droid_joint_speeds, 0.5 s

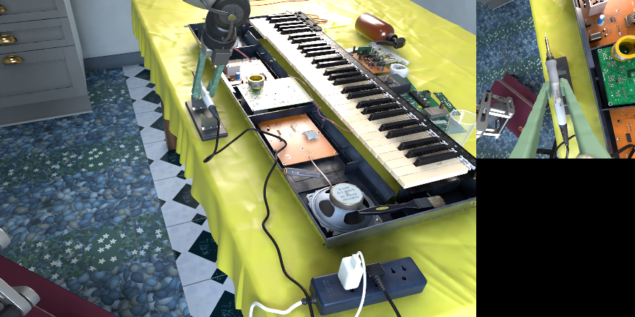R joints -53 65 -8 56 31 68 82, 395 569 82, -35 17 -92, 70 70 -14, 15. Torso joints 168. Camera 839 -168 584, -33 70 -64, 90 44 1

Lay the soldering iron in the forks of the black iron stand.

[0.02, 0.07, 0.02, -0.05, 0.00, 0.00, -0.03, 1.00, 0.000]
